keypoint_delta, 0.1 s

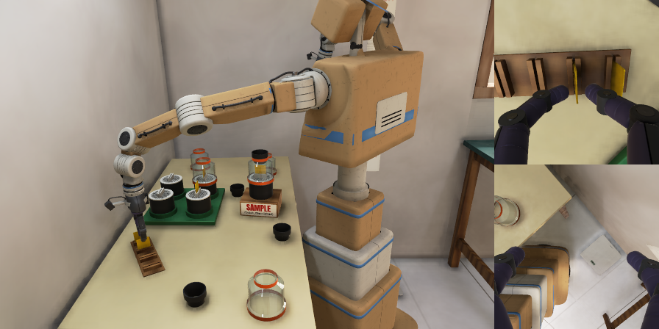R 302 305 1666, -20 96 22, 73 -1 68, 107, tips 0 -62 146, 0 61 147. L -355 609 962, 0 100 0, -45 0 89, 16, tips 0 17 146, 0 -16 147. Base. Camera 1431, -2 37 93, 100 4 0

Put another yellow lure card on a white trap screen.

R500500500496500497503500503i500500500 L500515500504501493497501509t500495500i500505500 B500500500
